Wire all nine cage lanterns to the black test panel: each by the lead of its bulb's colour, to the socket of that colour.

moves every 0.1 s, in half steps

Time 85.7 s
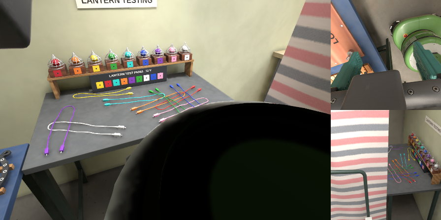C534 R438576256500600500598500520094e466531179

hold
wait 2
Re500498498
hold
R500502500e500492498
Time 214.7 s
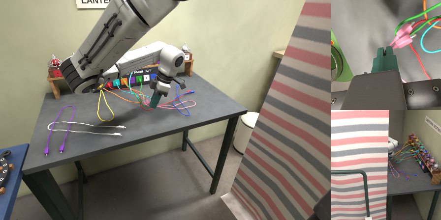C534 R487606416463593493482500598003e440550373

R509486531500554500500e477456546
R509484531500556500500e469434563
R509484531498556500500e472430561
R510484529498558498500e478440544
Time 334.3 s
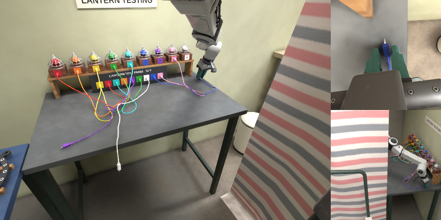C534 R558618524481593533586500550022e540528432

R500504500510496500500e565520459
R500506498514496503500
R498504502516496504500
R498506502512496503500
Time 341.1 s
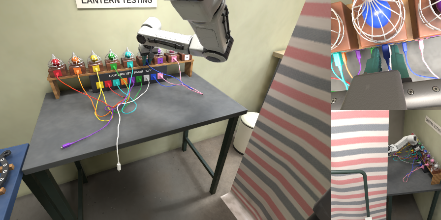C534 R473585500481587545592500539022e549542419

R500484490
R499468475
R493460449500494500500
R485462423498486500500e527500482
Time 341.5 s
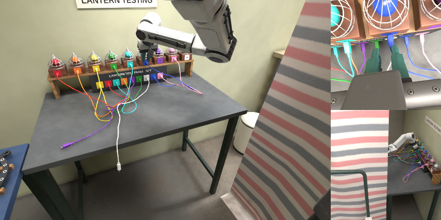C534 R472579492480587544591500542022e552542417

R472472397498476500500e530502476
R463484383498466500500e529504474
R454498377496458499500e522508476
R450506380497454497500e514506485
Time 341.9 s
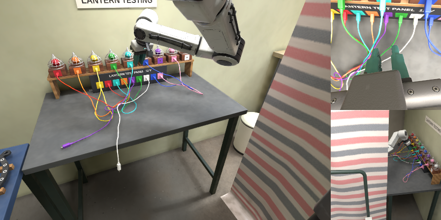C534 R464576468470588537577500563022e557543412

R445510383497452497500e506504493
R442514384497450497500e498500500
R441518388497448497500e492498508
R443518391497448497500e486496515
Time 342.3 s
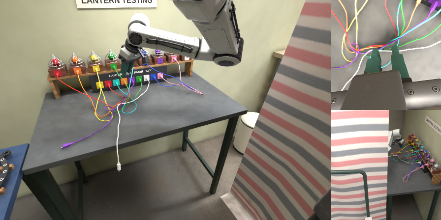C534 R452580444461589522549500587022e557543412

R444518393497448497500
R442520394498446498500
R442522396498446498500
R444522397498446498500
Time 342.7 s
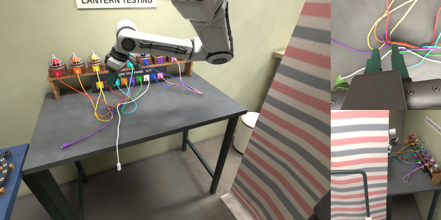C534 R440584421458590505511500599022e551543417

R444522397499446496500
R444526397499448496500
R444530397498450498500
R443534399500450498500
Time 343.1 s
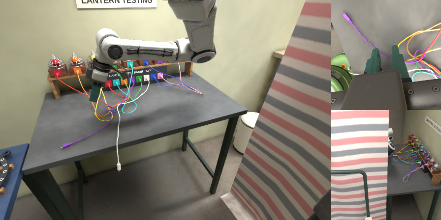C534 R427590399461592489473500596022e536544424

R443538399500452498500
R443544399500454498500
R448550406500458498500
R454552416502464498500
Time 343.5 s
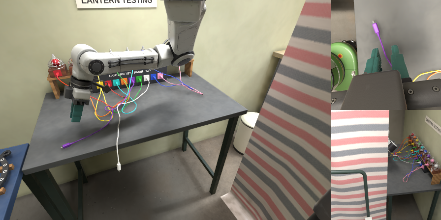C534 R416600378469592478443501582022e515548426

R461550429502472500500
R469548448500480500500e443514487
R479538465500488500500
R486528478500494500500
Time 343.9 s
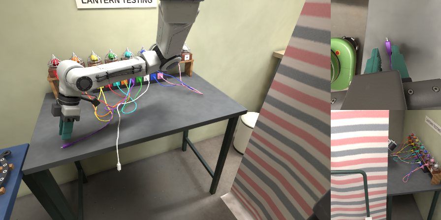C534 R410610368473593474433500574022e502551423

R492514490
hold
hold
hold
hold
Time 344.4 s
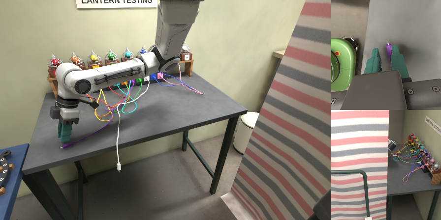C534 R409611367472593474432500574022e501552422

R502512502
R501524506
R501534506502502500500
R501536506
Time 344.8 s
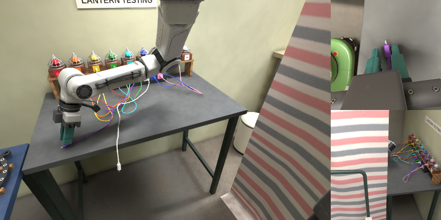C534 R409617368472593475433500574022e502553421

R501530504500502500500
R500520502
R500510500
hold
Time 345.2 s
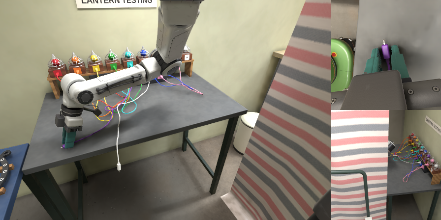C534 R409620369472593475433500575022e502555419

hold
R500500500500500500478
hold
hold
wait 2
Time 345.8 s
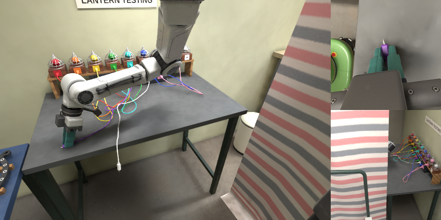C534 R409620369472593475433500575011e502555419

hold
hold
hold
R502482500
R503462503500502500500
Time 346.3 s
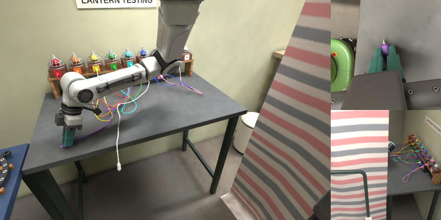C534 R409618369472593475433500575011e502555420

R508438510500508500500
R514418518500516500500
R531406536500524500500
R548406552500530500500
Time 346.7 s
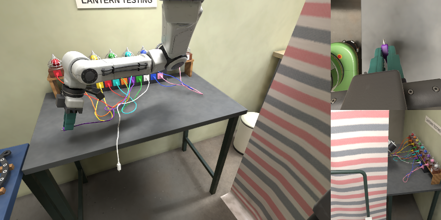C534 R414600375468593479445500583011e508551423

R563418566500534500500
R573434576500538498500
R580452582500542498500
R580466580500540500500e609474488
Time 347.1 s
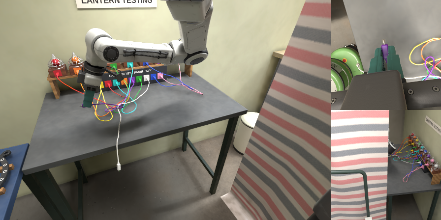C534 R430587391464593489471500596011e528546425

R556482558500528500500
R528494529500514500500
R513498515500508498500
R511496513500506498500
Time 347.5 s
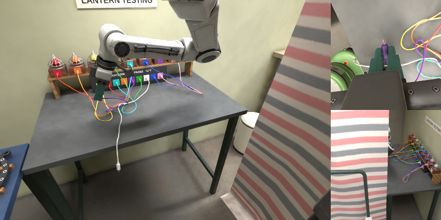C534 R436585398463593493481500598011e540543423

R511496513500506500500
R511498513500506500500
R512498511500508500500
R511498513500508500500
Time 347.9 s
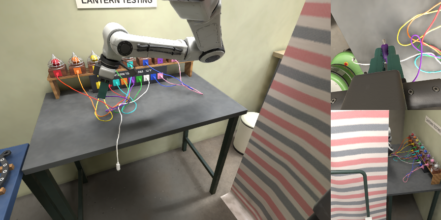C534 R439585400463593495487500599011e543543422

R511498513500506500500e515554444
R513498513500506500500e502614382
R511496513500508500500e480630356
R511496513500508500500e468596380
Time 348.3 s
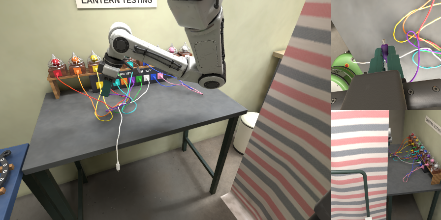C534 R441584403462592496492500600011e543561402

R513498513500506498500e469564411
R523496524500512498500e464558408
R540492548500524500500e457556394
R555488566502534500500e468538415
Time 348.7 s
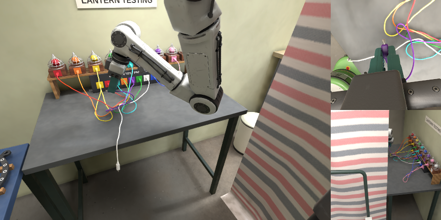C534 R448583411461592501505500600011e536574380

R568488581502540498500e517500477
R574488591500546498500e570464534
R576488599500548500500e592444554
R573488601500548500500e566458536
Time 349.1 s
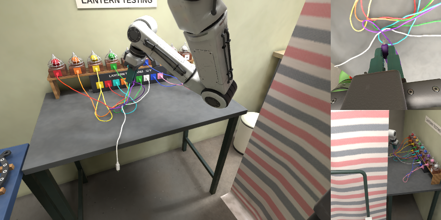C534 R464581431465593514537500593011e546569383

R571488602502546500500e527482514
R569490604502546500500e508494510
R568492608502546500500e504492517
R567494610500544500500e502486527
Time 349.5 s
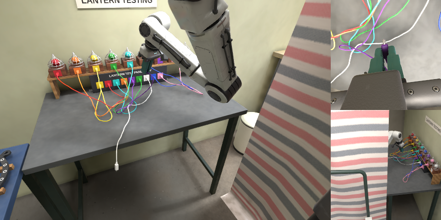C534 R478579453471592525566500575011e550566386

R565496611500542500500e504482536
R564496613502542500500e505476542
R560498614502538498500e506472546
R558500616502536498500e503466552
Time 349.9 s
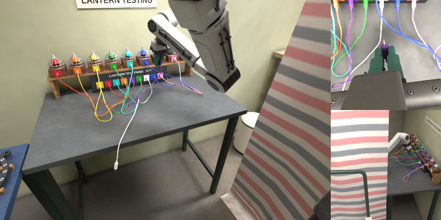C534 R492578477480593532585500553011e551560396

R548506614502530500500e498466555
R535512607502524500500e494466554
R514520589502514500500e483474549
R496526571502506498500e471486538
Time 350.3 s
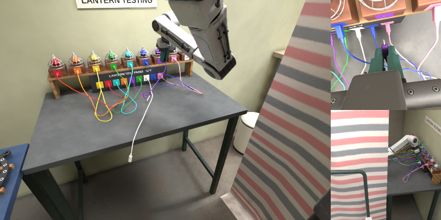C534 R498581499485592535592501539011e550553407

R489526549e473494527
R489524530
R493514515
R497506505
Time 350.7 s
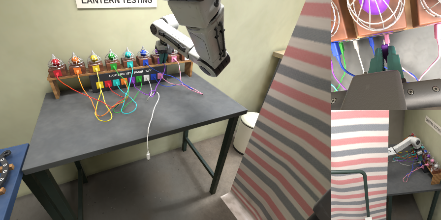C534 R496585505485592536592500539011e546552411

hold
hold
hold
hold
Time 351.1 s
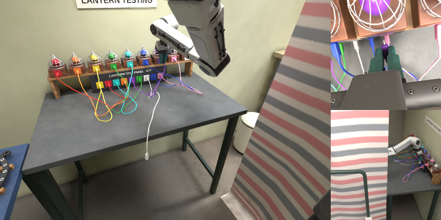C534 R496586505485592536592499539011e545552411

R497500503
R498502508498500502500
R498500510
R498500508
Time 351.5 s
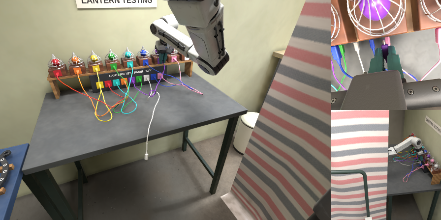C534 R496586506485593535592501539011e545551413

R496498507
R496498509
R495500513
R492498519
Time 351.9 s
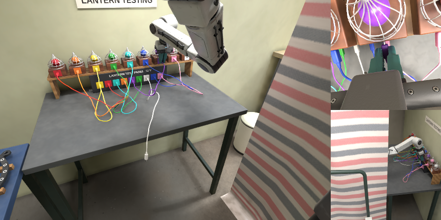C534 R495586508485593534592500539011e544550415

R489496520
R490496518
R490496516
hold
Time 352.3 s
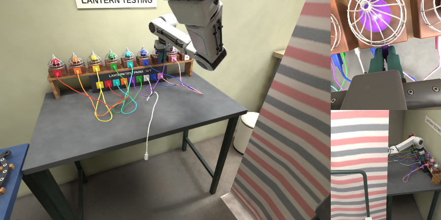C534 R495586509486594532592501538011e543548417

hold
hold
hold
hold
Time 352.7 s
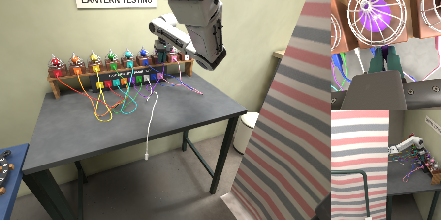C534 R495586509487594531592500538011e543548417

R490498516
hold
R493498511
R497500503509498504511
R498500502
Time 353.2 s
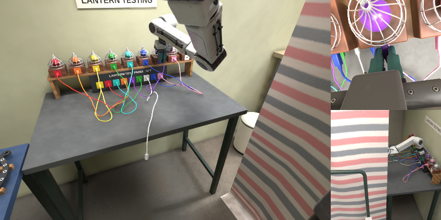C534 R495586509486593533592500538011e543549416

hold
hold
hold
hold
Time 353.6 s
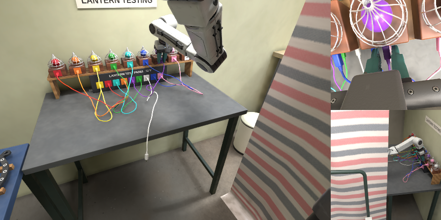C534 R494586509485592535592501539022e543550415

hold
hold
R502486490
R505470477
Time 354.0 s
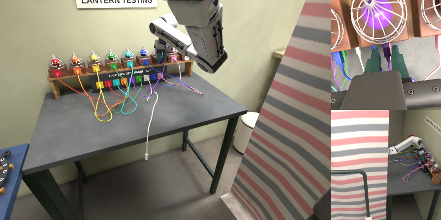C534 R495584508485592535592501539022e544550415

R506460454500492500500e525504479
R505460433500482500500e533512464
R502470412502468500500e537522447
R499482397502456502500e537530435
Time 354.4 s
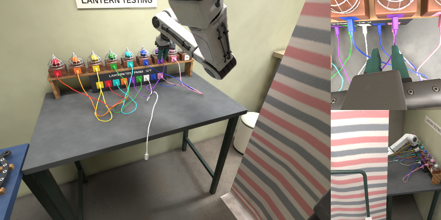C534 R496577492479592533584500554022e550553407

R495494394502446502500e534528432
R493502398502442502500e529524435
R490508401502440502500e526520440
R489512405501440504500e523516444
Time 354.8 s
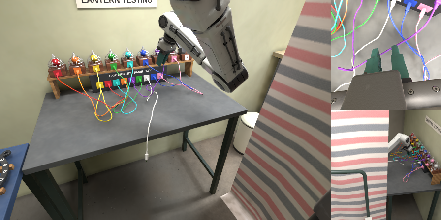C534 R494578471465591523555500584022e556559393

R488514407499440504500e524508450
R488514409499438504500
R488516411499438504500
R487518413499438504500
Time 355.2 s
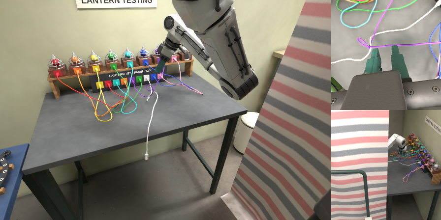C534 R491581452456589506514500599022e561560383

R489518413499438504500
R491518414499438504500
R491518414499438504500e537474492
R491520414497438503500e547460502
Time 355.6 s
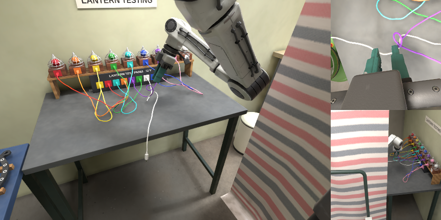C534 R489585434455588486469500595022e566558378

R493522414497438503500e536466504
R493524414497438503500
R493528414497440503500
R493532412497440503500
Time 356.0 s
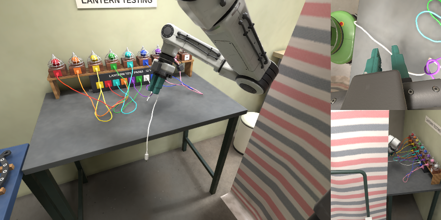C534 R488590415464587466430500572022e571553378

R493536412495442503500
R493542414496444501500
R494548421498448502500
R494550427498454502500
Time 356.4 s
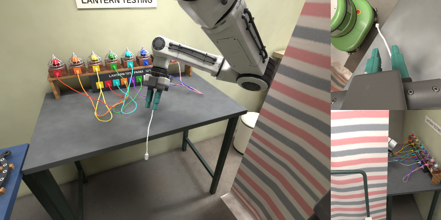C534 R486600398480585452408500538022e572552381

R497548442498462502500e488508508
R496546456498472502500
R496538470498482500500
R499528479500490500500
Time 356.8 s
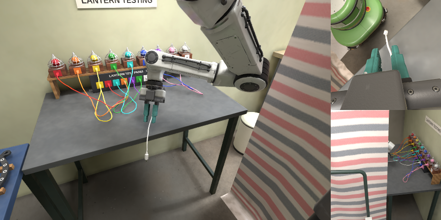C534 R485609389489584448402500520022e569553382

R498514489500496500500
hold
R500500500
hold
R500502500
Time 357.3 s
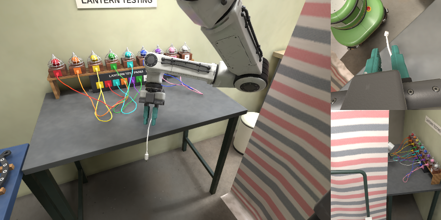C534 R485611388489584448402500519022e569553382

R497510497502496500500
R493520494504490499500
R493528494504486499500
R495534497504486499500
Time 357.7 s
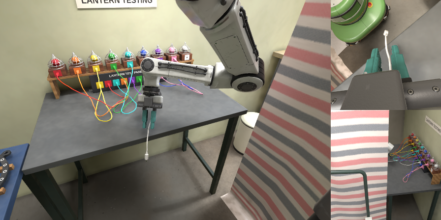C534 R484615387494586449401500512022e567554384

R497530497504490499500e487510503
R498520500502496500500
R498510500
hold
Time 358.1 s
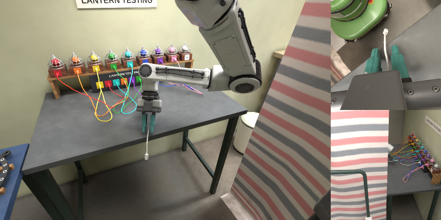C534 R484619387495586450400500509022e565556385

hold
R500500500500500500478
hold
hold
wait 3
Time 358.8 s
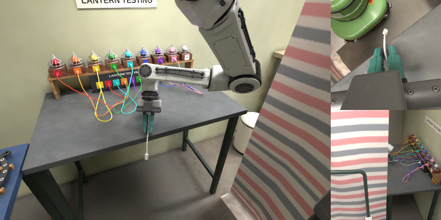C534 R483619387495586450400500509008e565556385

hold
hold
hold
hold
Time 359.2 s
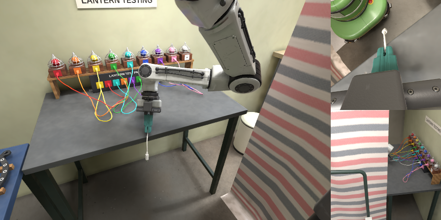C534 R483619387495586450400500509002e565556385

hold
R497482505500504500500
R491462510500506500500
R486446515498510500500
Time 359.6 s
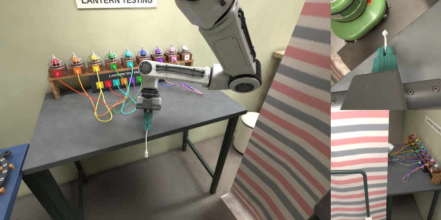C534 R483616388494586450401500511002e565555385

R483438521496514499500e499490520
R480434524496518501500e503480531
R478434526496518501500
R475438529496520501500e494490527
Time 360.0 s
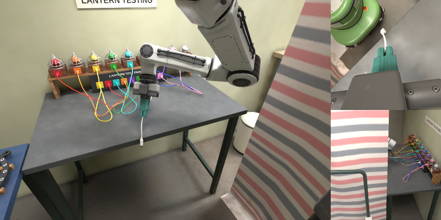C534 R479602393488585449403500523002e565553391

R470442532496520501500e496478542
R465446537496518501500e489478547
R461450538495518503500e479492538
R457458537497516503500e472502531
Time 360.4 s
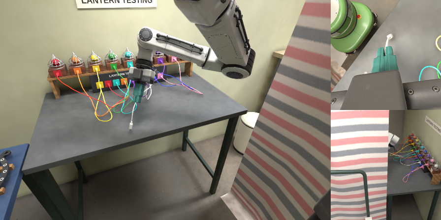C534 R471590401480583449407500536002e563549399

R457464537498514502500
R464474531
R475484521
R485492511
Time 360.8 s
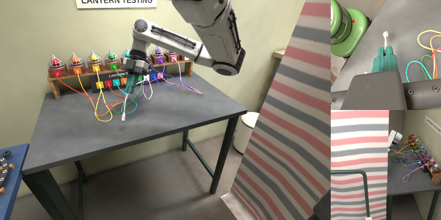C534 R464584407476583449409500542002e557549406

hold
hold
R500500500500502500500
hold
